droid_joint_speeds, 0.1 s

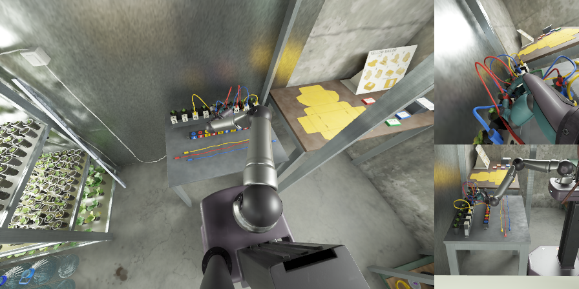R joints 21 92 44 70 23 -82 23, 759 -91 105, 93 -14 -34, -9 -98 17, 0, tips 20 37 105, 19 58 108, 7 46 62, -10 43 56, -22 42 50. Torso joints 743. Base. Head -12 58. Camera 9 138 854, 52 -11 -85, -21 -98 0

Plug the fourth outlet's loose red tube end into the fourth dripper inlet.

[-0.04, 0.07, -0.01, -0.08, -0.01, 0.01, 0.01, 1.00, 0.000, 0.000, 0.000, 0.000, 0.000, 0.000, 0.000, 0.000, 0.000, 0.000, 0.000, 0.000, 0.000, 0.000, 0.000, -0.001, 0.000, 0.000, 0.00, 0.00, 0.00]
